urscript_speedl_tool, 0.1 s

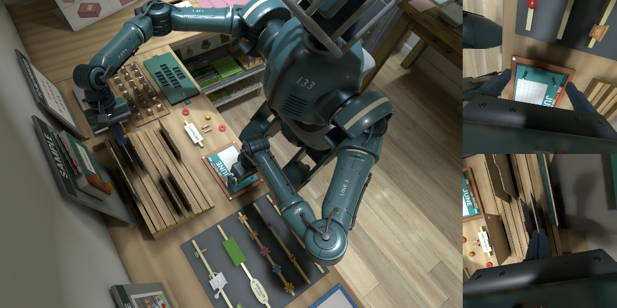R -262 769 464, 19 94 -29, -84 0 -54, 0. L 127 889 408, 0 100 0, -83 0 -55, 110. Base. Camera 936, 8 87 49, 100 -9 0

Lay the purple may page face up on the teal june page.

speedl(in_tool([0.072, -0.010, -0.191, -0.08, 0.00, -0.04]), a=5) # right
rq_move(255) # right
speedl(in_tool([-0.002, 0.017, -0.182, -0.25, 0.06, 0.00]), a=5) # left
rq_move(1) # left
set_base([0.000, 0.000, 0.00])
